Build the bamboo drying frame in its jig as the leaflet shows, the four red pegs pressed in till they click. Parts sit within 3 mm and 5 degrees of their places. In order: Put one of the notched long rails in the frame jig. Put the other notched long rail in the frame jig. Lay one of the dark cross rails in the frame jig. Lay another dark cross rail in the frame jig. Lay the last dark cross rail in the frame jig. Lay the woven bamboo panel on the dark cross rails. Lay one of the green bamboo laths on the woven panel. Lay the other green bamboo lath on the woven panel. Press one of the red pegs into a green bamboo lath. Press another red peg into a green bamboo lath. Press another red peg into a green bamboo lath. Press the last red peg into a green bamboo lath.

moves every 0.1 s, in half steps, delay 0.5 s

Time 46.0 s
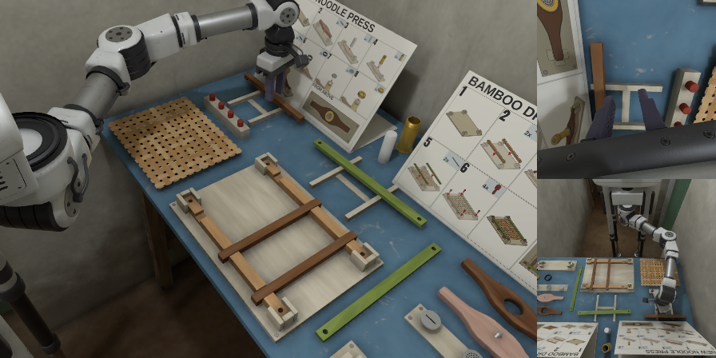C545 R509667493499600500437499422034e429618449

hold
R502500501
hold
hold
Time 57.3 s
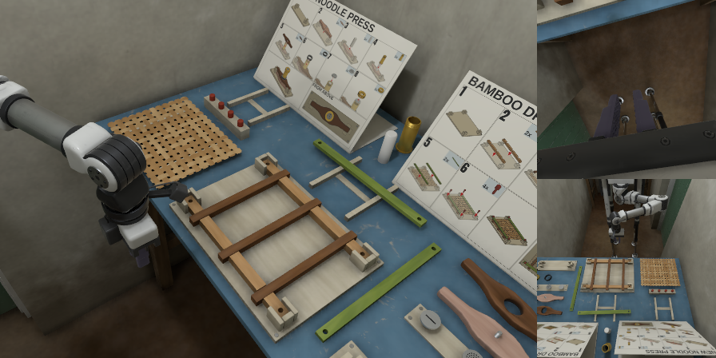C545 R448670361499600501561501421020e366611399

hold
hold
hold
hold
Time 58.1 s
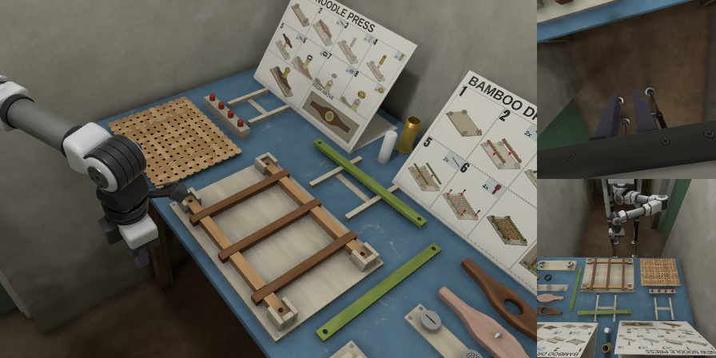C545 R448670361499600500561501421020e366611399

R505520482468496484500e454516497
R511518479462492478500e444516495
R516512482456488472500e434518491
R522504488455484466500e428518487
R529496499455478459500e418526483
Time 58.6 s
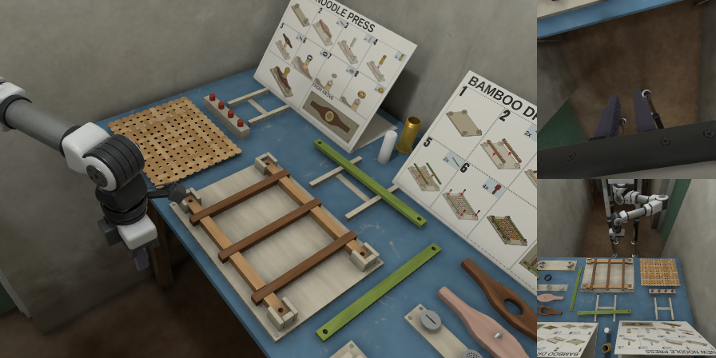C545 R448671360501600494561495421020e363612399

R534486517458470454500e414528478
R538478541461460449500e411528472
R535472568468452446500e408528465
R525470594474444445500e408526458
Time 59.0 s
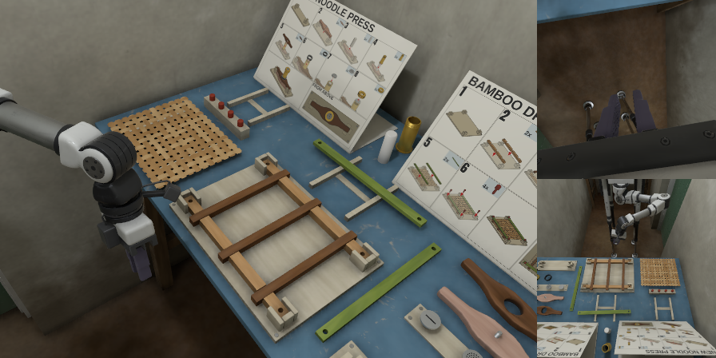C545 R449675356513596474563472427020e353615398

R510470621480436449500e412530453
R492478642487430454500e416532449
R471486657493426460500
R447498661496426469500e427524446
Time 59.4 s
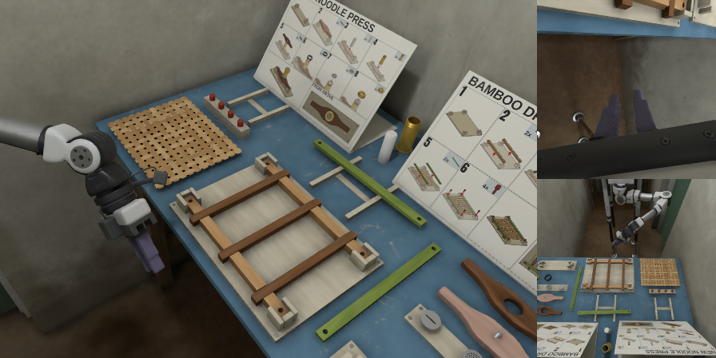C545 R456673359550572452558431456020e337620394

R426508657499426476500
R410518644503430485500
R402526627502434489500
R402528608502442497500e462516456
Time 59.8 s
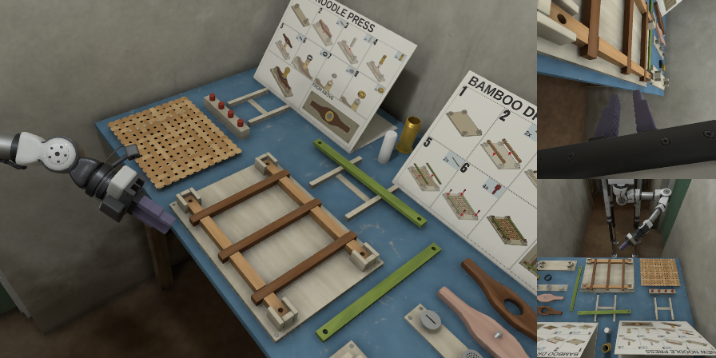C545 R459668382587542474540409489020e319625385

R410530585501450498500e465518461
R422528562499462502500e476516468
R442520542501472503500
R463512524501482503500
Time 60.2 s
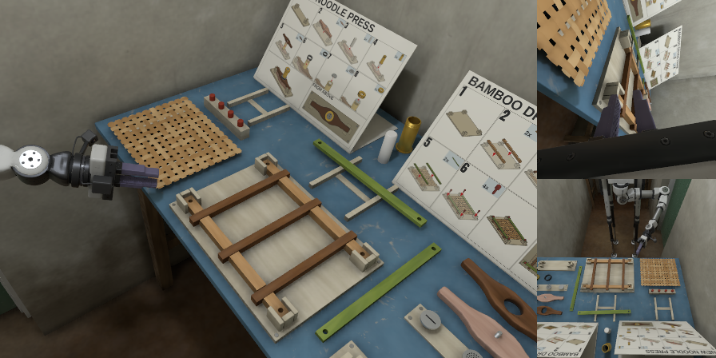C545 R445669413594525521524403506020e306630373

R485508509
hold
hold
R503504502
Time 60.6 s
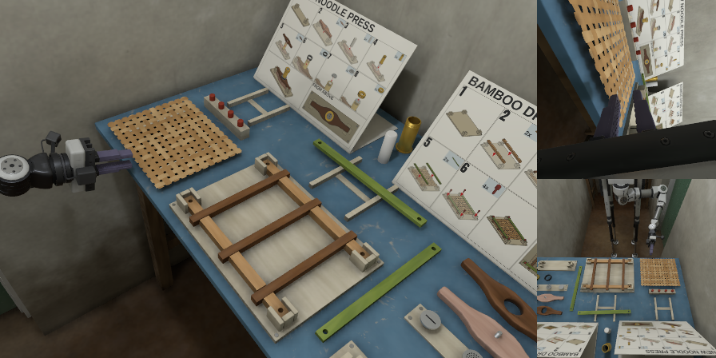C545 R426675431582523553519403513020e299633365

R507510504
R510518506
R512524510
R516522512
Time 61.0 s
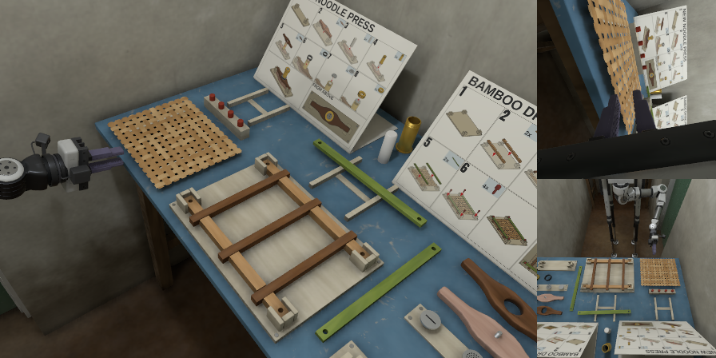C545 R422676434577524559519403514020e298633364

R517516514
R519508515
R522502514
R519500515501500498500
